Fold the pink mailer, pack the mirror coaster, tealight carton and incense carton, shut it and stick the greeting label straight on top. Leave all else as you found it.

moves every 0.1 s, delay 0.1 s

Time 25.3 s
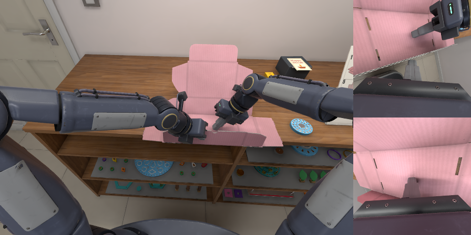C548 R540635359459591503591541496000e586548290 L525623338555579527581456463000e433540290

L486505475502499497500
L468506484497500497500e478499476
L457508493493500497500e474502479
L457509499489501496500e478504485
L460509502488501495500e484504491
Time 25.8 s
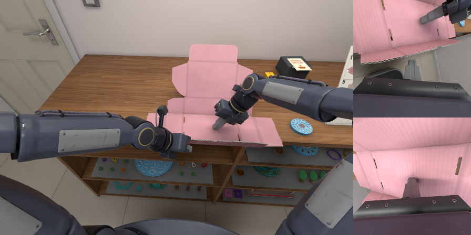C548 R540636359459591503591541496000e586548291 L511627329560576525579449466000e426538276

L458509506489501494500e487504494
L460508507492501495500e490503498
L475505504
L492502501499500500500
hold
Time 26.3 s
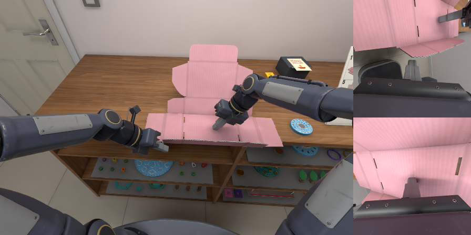C548 R540636359459591502591541496000e586548290 L493631332566574513574439473000e419539273

hold
L502498519498502502500
L504496537497503504500
L511496539495502506500
L520496533495501508500
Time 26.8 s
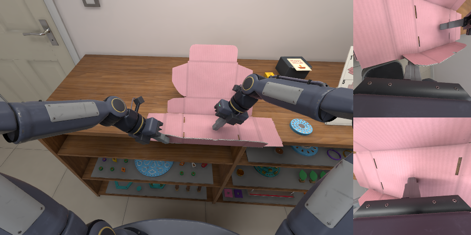C548 R540636359459591503591541496000e586548291 L494630342563577509576441473000e419542281

L529496523495501510500
L536499515495501511500
L536503505496501512500
L532506497498501512500
L526507490499501511500
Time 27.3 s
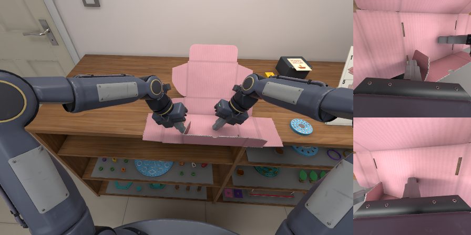C548 R540636359459591502591541496000e586548290 L511630351546589499586455476000e432545299

L520508486499500509500
L512507487499500506500
L506504490500500504500
L502502495
L500500499500500499500
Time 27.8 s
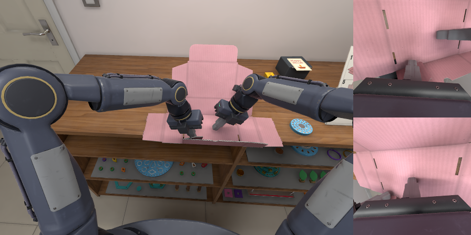C548 R540636359459591503591541496000e586548290 L518633345534594498591467476000e443544302

L493495507500500495500
L485490515501500492500
L477489514502500490500
L472491508502499489500
L466494502503499489500
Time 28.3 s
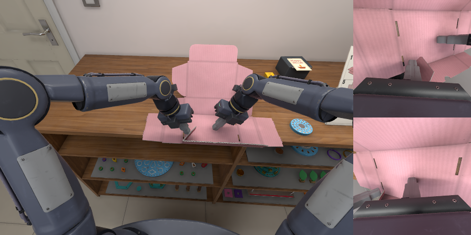C548 R540636359459591502591541496000e586548290 L511630350546589500586456476000e436545301

L463496499503500490500
L466493514501500491500
L471489533498501493500
L478487544496501493500
L481487549495501493500
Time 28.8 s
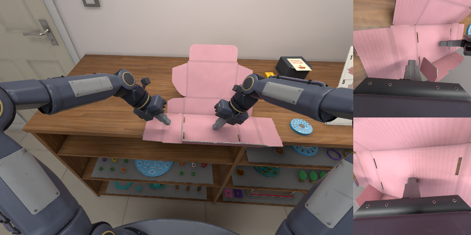C548 R540636359459591503591541496000e586548290 L493625360560580500577442475000e422547296

L484489551496501494500
L489494552498501496500
L495499553499501498500
L503506551
L519519530
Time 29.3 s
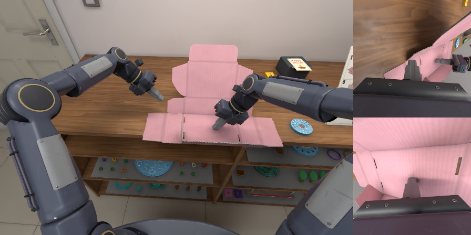C548 R540636359459591502591541496000e586548290 L487622389567574494572434477000e424563316

L530529510
L521519500501499500500
L507505499
L501500499
hold
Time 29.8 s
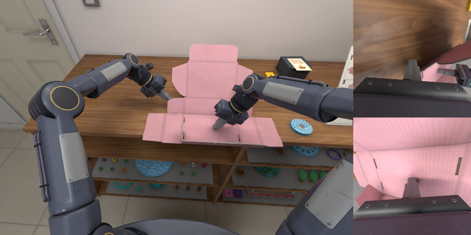C548 R540636359459591503591541496000e586548290 L496631395567574495572434478000e431571325

hold
hold
L501497478503498501500
L503496457506497502500
R500507498 L509493453509497505500e487462461
L518498458510497508500
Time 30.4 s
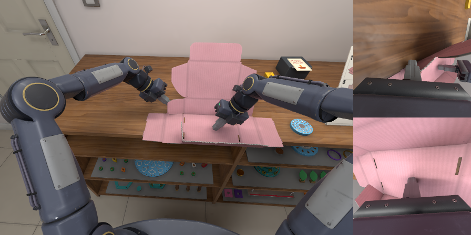C548 R540636359459591503591541496000e586548290 L496629384565576503574437476000e427562317

L530500470510496509500
L539504479508497510500
L538505490506498511500
L534505496503499510500
L530507503500499509500
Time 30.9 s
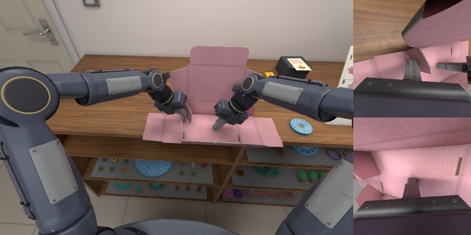C548 R540636359459591502591541496000e586548291 L512630372550585518585456472000e435549306

L521508509499499508500
L512507508500499505500
L506504505500500503500
hold
L499499499
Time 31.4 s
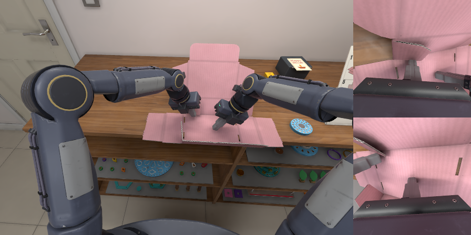C548 R540636359459591502591541496000e586548290 L520633376540590518590465473000e448550311

L492495493501500497500
L485491488501500493500
L476489490500501491500
L469490496500501491500
L466494503498502490500
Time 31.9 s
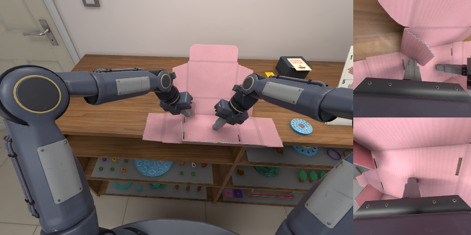C548 R540636359459591502591541496000e586548290 L512629372549585518586457472000e440548307

L466493507495503491500
L474474507496503495500
L488454502500505500540
L497458499504516507540
L501476498506527513540
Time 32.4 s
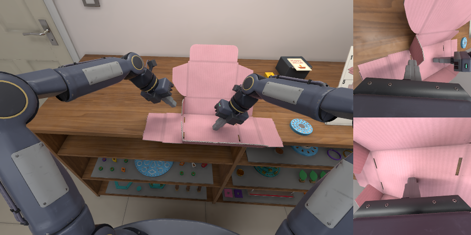C548 R540636359459591502591541496000e586548290 L500615374557582511579449467000e428549303

L505490494507533516540
L508497488508535516540
L508499486508535516540
L508499486508535516540
L508499487508534516540
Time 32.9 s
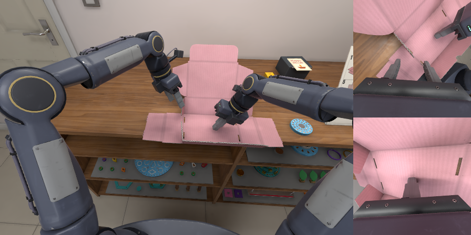C548 R540636359459591502591541496000e586548290 L502611370532595495552478417065e437551309

L509499487509535516538
L509499487509535516500
L507498489508532515500
L504498494504519509500
L502500497501506503500
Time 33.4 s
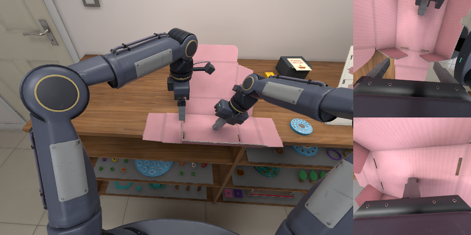C548 R540636359459591502591541496000e586548290 L507611363501600500496500400110e448550311

L500500499
hold
L499501500
L499508499
L499515499500499500483
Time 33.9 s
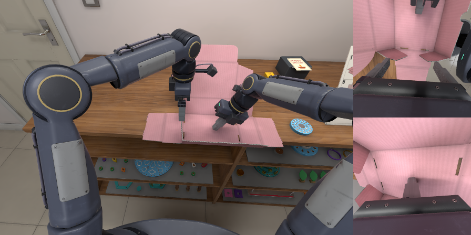C548 R540636359459591502591541496000e586548290 L507611363500600500494500400110e449550311

L499514498
L500510498500499500460
L500510498500500500500
R500504498 L501511497499501500460
R503484499500500500500 L501512497498501500460
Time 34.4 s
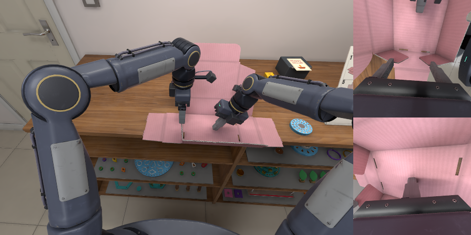C548 R540636359459591502591541496000e586548291 L507616363500600502495502400084e448550311

R510465499500500502500 L502512496498501500460
R526467502502498507500 L502511495499501500463
R544482504504496511500 L502511495499501500466
R553491505504496513500 L502510496e499505505
R553494505504496514500 L501508497
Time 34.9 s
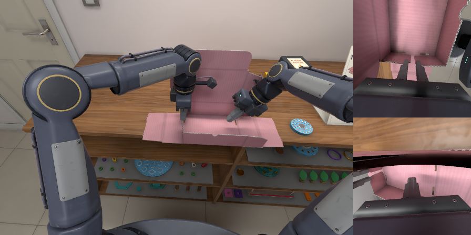C548 R555623360448585504586552501000e590547284 L508621361500600501493501400013e448550311

R551496504504495514500 L499510498
R551496506504496513500 L499512498
R547497514504497512500 L499512498
R541499525503497510500
R526503539502498506500
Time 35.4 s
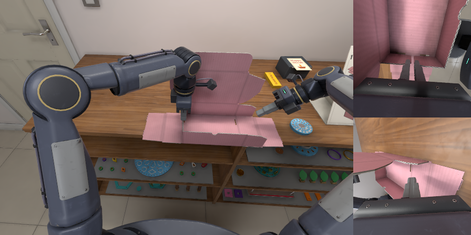C548 R582621366428569505570571511000e604559288 L508622361501600501493501400010e448551312

R508508546
R486520535
R472528519
R478519507500500500500
R491506501
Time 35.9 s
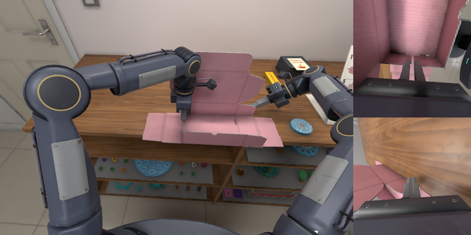C548 R581630382426567505567573513000e604576305 L508622361501600501494501400010e448551312

hold
hold
R497498487506503498500
R494496474511505496500
R492494468514507493500
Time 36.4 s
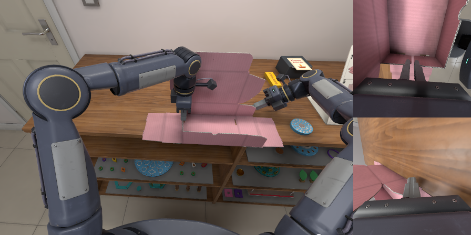C548 R579631379427567511568571516000e605572301 L508622361501600501494501400010e448551312

R486494470516509488500
R479494472515511484500
R471497477510512481500
R466501484504513480500
R465503494500513483500
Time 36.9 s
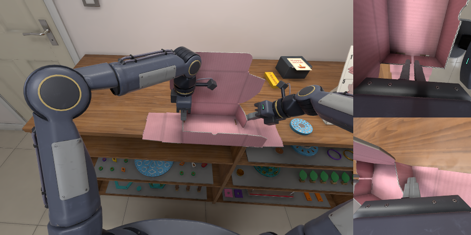C548 R568629365453578540588545515000e597547274 L508622361501600501493501400010e448551312

R468505504497513488500
R474507512496511493500
R479508516497510496500
R487507514498507497500
R494504509498504498500
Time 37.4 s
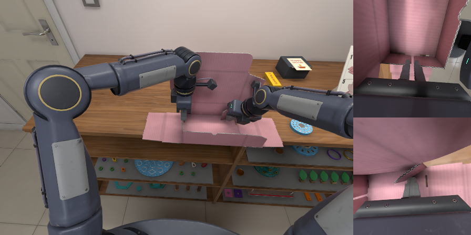C548 R554632370476587544595530493000e584541278 L509622361501600501494501400010e448551312

R498501504
R501499498500500501500
R508495488502495502500
R516490481504490503500
R523489482504488505500
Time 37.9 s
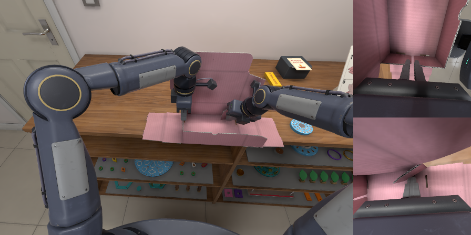C548 R556632368474586544595530496000e584542278 L509622361501600501494501400010e448551312

R528491488503488507500
R533495498502488512500
R536496500499489516500
R538490484495490514500
R535483464492491510500
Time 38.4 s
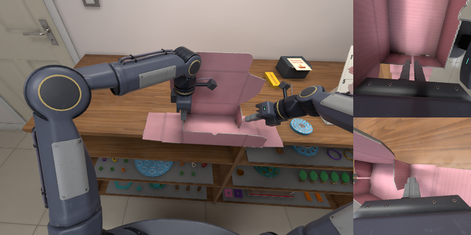C548 R573628364449577538586549516000e596546272 L508622361501600501493501400010e448551312

R530482451490492508500
R522487445491493506500
R511495441494495504500
R498505445
R481520464
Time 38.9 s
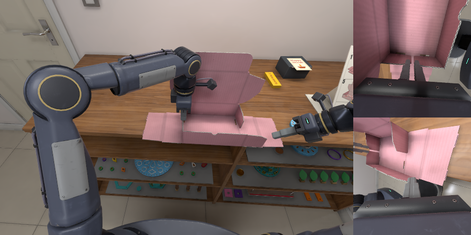C548 R586622336436574521577561519000e596543262 L508622361501600501494501400010e448551312

R470530485499500499500
R478521496
hold
R499500499
hold
hold
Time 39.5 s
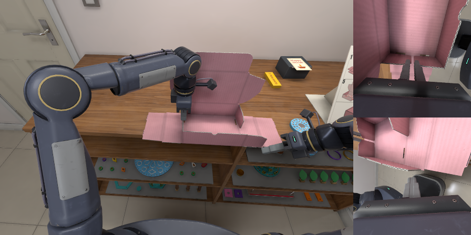C548 R577631330436574520577561518000e593541258 L508622361501600501494501400010e448551312

hold
R500500500
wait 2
R498500503
R494498517498500498500
R490496532496500496500
R486495536495500495500e511509522
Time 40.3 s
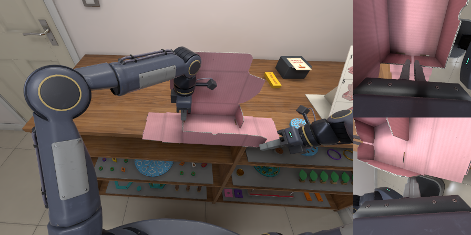C548 R576630335438576519578560517000e594542260 L508622361501600501494501400010e448551312

R482494531495500494500
R475496525494499491500
R468499520493498490500
R467503510492498489500
R468506500492499489500
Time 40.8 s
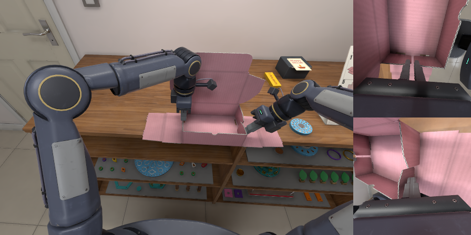C548 R563630349450586507586549512000e596546273 L508622361501600501494501400010e448551312

R473507492494499490500
R478508487495499491500
R486506487497500494500
R491504490499500496500
R496502494
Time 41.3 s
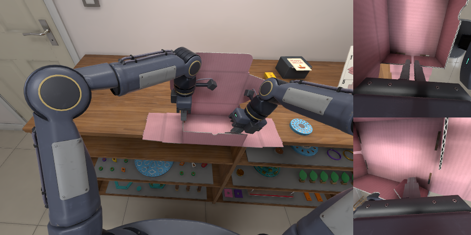C548 R552633345465594497593535509000e590545278 L509622361501600501494501400010e448551312

R500500500
R509495508501500505500
R518490515504501509500
R524489513506501510500
R528490507507501510500
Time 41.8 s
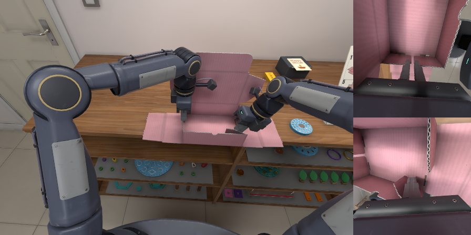C548 R556631349458591501590542510000e592545278 L508622361501600501494501400010e448551312

R532494498507502510500
R535494490508502509500
R532480486508503505500
R529463484509505501500
R526458480512507499500
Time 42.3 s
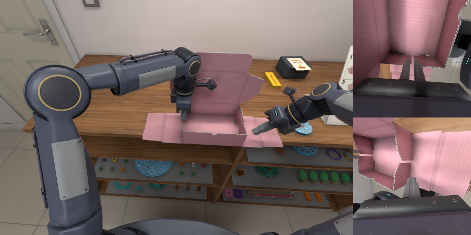C548 R574623345446582516584553513000e595544267 L508622361501600501494501400010e448551312

R525464475515510499500
R525487473518512499500
R525513473519512499500
R524531475518511498500
R520541480515510498500
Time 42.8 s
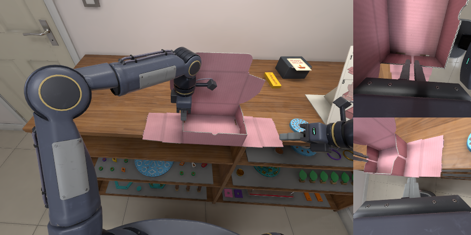C548 R589617332454572552588547511000e579535246 L508622361501600501494501400010e448551312

R514547493511507499500
R509547503506504499500
R504530503
R501508500501500499500
R499500500
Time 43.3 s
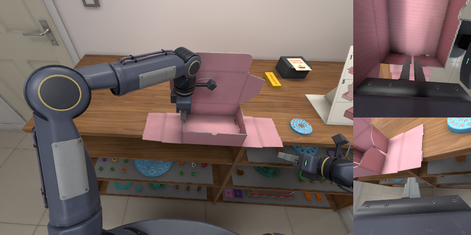C548 R594637329461564566589544510000e587538252 L508622361501600501494501400010e448551312

hold
R499501502
R500509511 L499512498
R501516520 L499514498
R502515521
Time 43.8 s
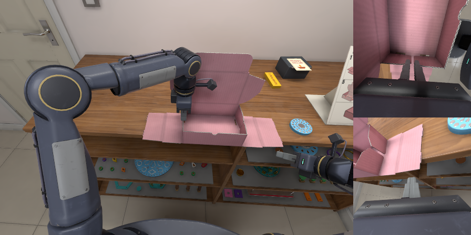C548 R595640333461564566589544510000e590539254 L508622362501600501494501400010e448551312

R501507517500500500500
R500488509499500500500
R500469503499499501500
R497462502498499501500
R495463503497499502521
